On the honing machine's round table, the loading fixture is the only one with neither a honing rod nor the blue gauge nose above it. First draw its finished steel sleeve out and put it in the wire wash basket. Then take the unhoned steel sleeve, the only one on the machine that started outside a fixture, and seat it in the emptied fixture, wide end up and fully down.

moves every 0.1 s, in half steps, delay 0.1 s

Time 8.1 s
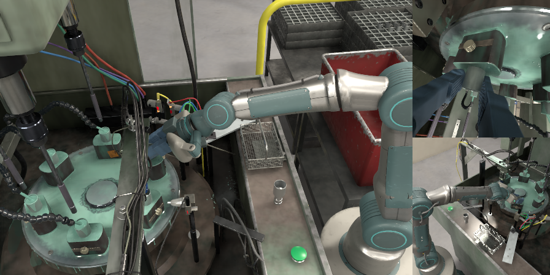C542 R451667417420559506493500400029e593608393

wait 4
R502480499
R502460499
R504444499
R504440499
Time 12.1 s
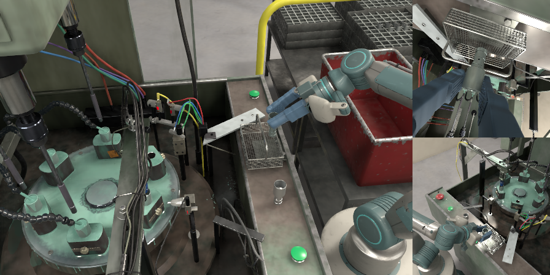C542 R535659435419559495506500400028e627614353

R500530500
R500542500
R503546500
R503538500
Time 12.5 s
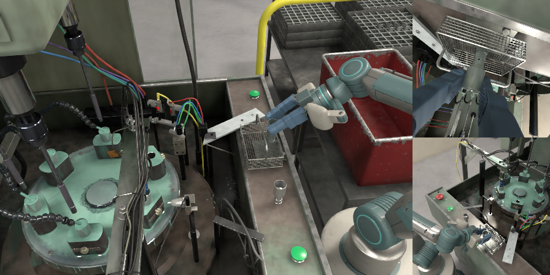C542 R535666435419559495506500400028e627614353

R501528502
R500518500
R500512500499500498522
hold
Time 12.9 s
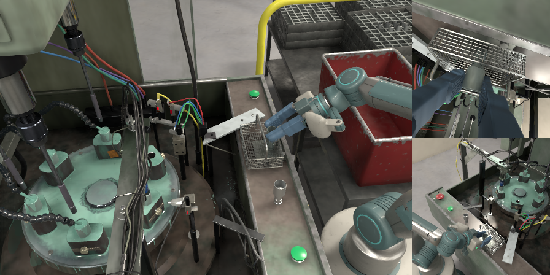C542 R535672435419559495506500400028e627613354

R502504499
hold
hold
hold
R514488499
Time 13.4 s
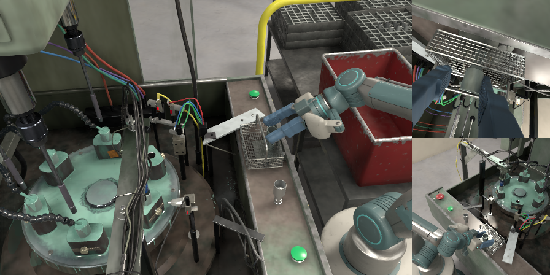C542 R535673435420559495506500400051e627613355

R529476497
R552462497
R565452494500498500500
R553458464502494499500
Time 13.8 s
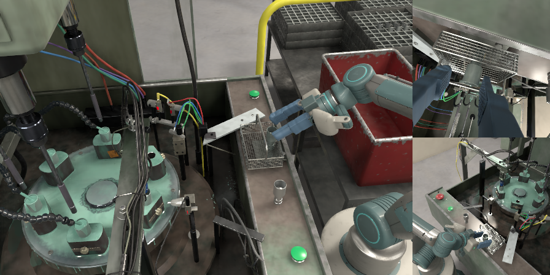C542 R541668434420559495506500400051e624615350

R533474429500490497500
R510490402500488497500
R495500393500486497500
R488504391499486496500
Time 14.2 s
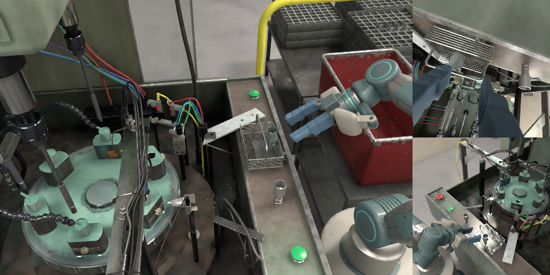C542 R548662421420560492511501401051e625622336

R488504394499486496500
R490502405499486498500
R490502418500488500500
R490502434500492500500
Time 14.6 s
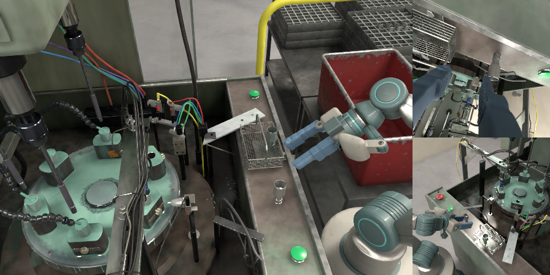C542 R545663399423562484521500402051e651632334

R492500449500494500500
R495500468499494498500
hold
R497498497498500501500
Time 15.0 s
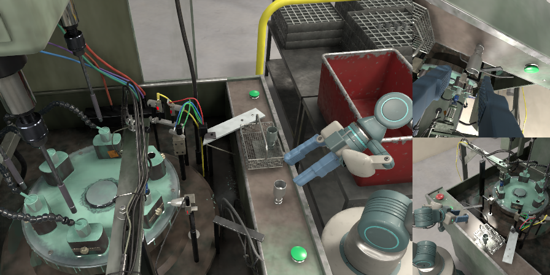C542 R544664388425563481525500403051e671636350

hold
hold
R498500501
R496502501
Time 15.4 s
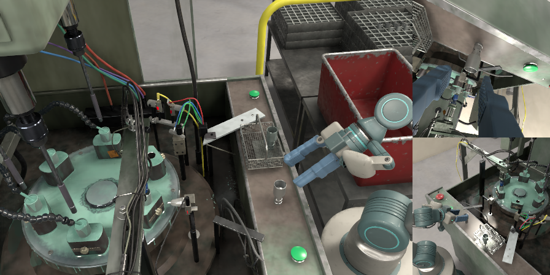C542 R544664387425563480525500403051e672636350

R491512502
R484524503
R474532503
R470534501
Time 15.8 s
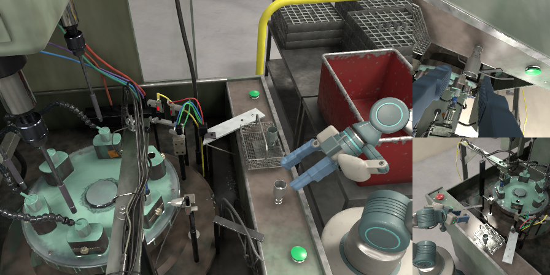C542 R541668387425563480525500403051e672635353

R472530500
R473522499
R479516499
R486510501
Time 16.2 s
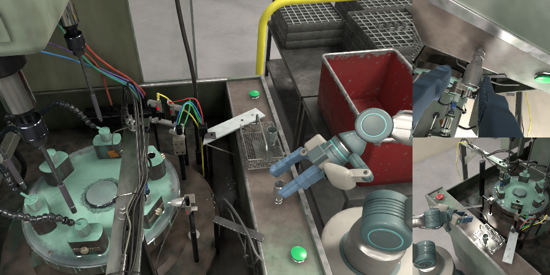C542 R535674387425563480525500403051e671631363

R491504502
hold
R500498500
R501498502500500500460
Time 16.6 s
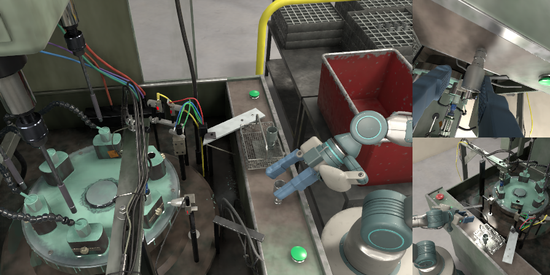C542 R534675387425563480525500403051e670629365

R500498500500500500460
R500498500500500500460
R500498500500500500460
R500498500500500500490
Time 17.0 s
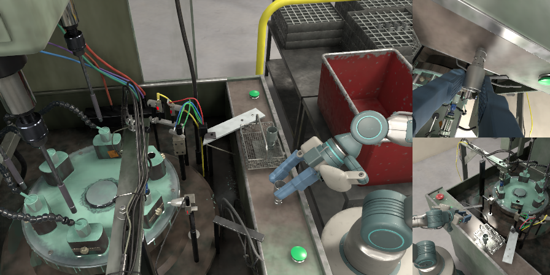C542 R534675387425563480525500403029e670629365

R498498501500500500490
R500498503500500500490
hold
R500498500
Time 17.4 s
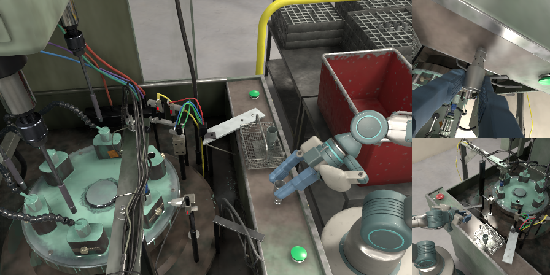C542 R534675387425563480525500403029e670629365

hold
hold
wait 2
R500482500
R495462504
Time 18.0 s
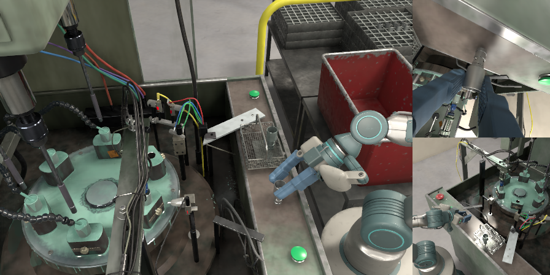C542 R534675387425563480525500403029e670629365

R476446509
R453438515
R432438524
R420440529
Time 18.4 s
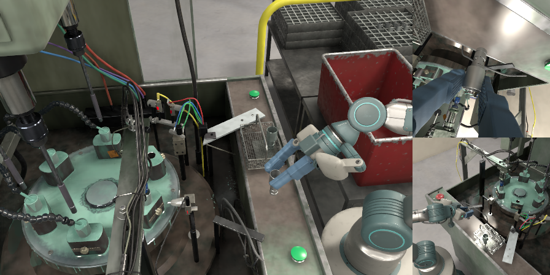C542 R529665389425563480525500403029e665625368

R413448532500502503500
R411456534500506503500
R409468540500512503500
R407480545500516503500
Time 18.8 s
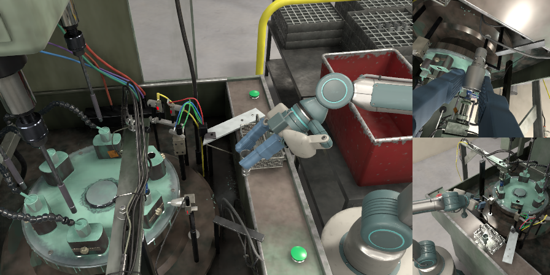C542 R511654395425564481524500403029e648614375

R406488546500518503500
R406494546501520502500
R409498546503522503500
R409498546501522504500
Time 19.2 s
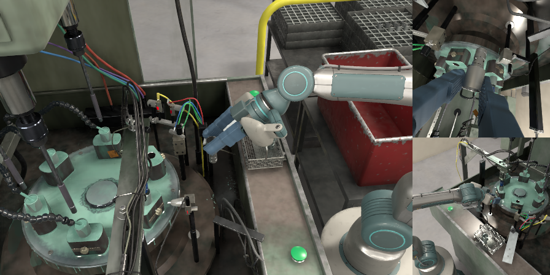C542 R490651405424564491512500401029e630608383

R410498542500520503500
R413500535500518503500
R421504526500512503500
R430504518500508503500
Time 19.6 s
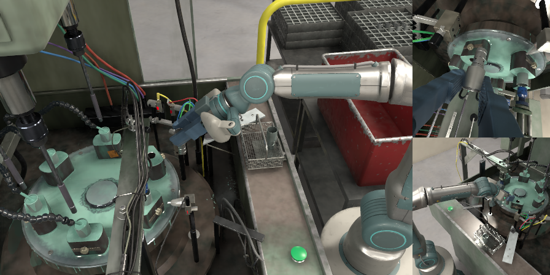C542 R470652414423564502497500400029e612606389

R434508510
R435510506501502502500
R448508503
R466504502
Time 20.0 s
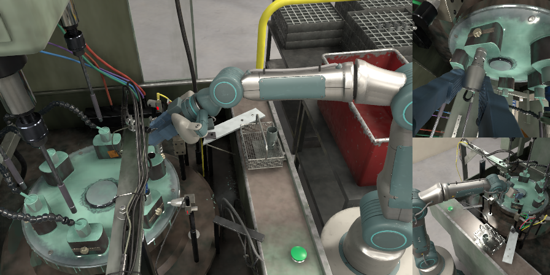C542 R454654417423563505493500400029e597607392

R486498499
R499498498
hold
hold
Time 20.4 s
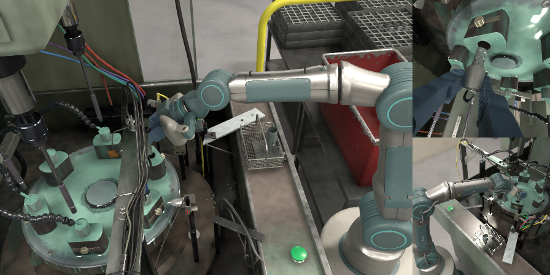C542 R449655418422563505493500400029e592608393

hold
hold
hold
R503496497
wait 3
R504502499
R506510498
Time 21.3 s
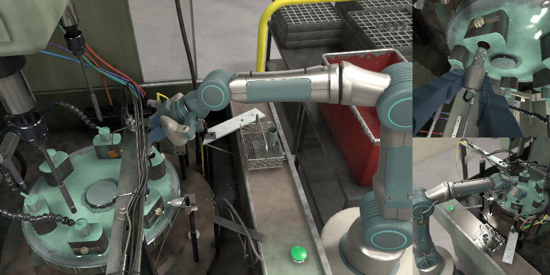C542 R449655418422563505493500400029e592608393

R506514498
R504516499
R503524497
R502532499
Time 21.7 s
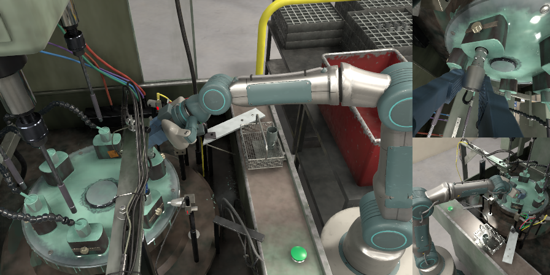C542 R450659417422563505493500400029e593608393

R502532499
R503524500
R502520499
R502514499
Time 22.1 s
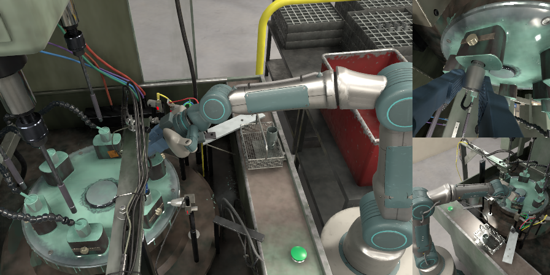C542 R450665418422563505493500400029e592608393

hold
hold
R502502499500500500522
hold
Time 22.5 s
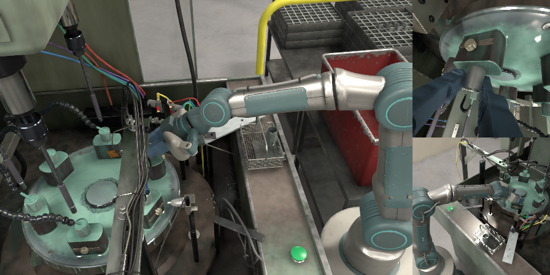C542 R450667418422563505493500400029e591608393

hold
hold
hold
hold
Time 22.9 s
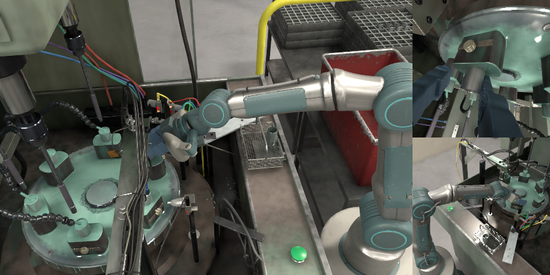C542 R450668417422563505493500400051e591608393

R506494498
R515488496
R526478494
R545462492
